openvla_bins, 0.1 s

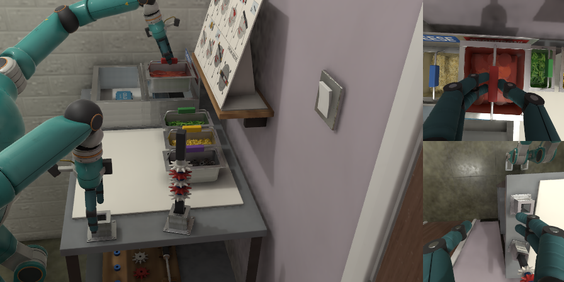R -259 155 967, -5 86 52, -19 -51 84, 77, tips 0 -47 146, 12 46 147, -12 46 147. L -155 -298 1590, 28 79 55, 19 52 -84, 11, tips 0 14 145, 12 -14 146, -12 -14 147. Base. Camera 1631, 5 -86 -51

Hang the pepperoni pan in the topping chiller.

128 128 128 128 128 128 155 128 128 128 128 128 128 128 128 128 128 137 133 129 127 128 0 128 128 128 128 128 128 128 128 128 128 128 128
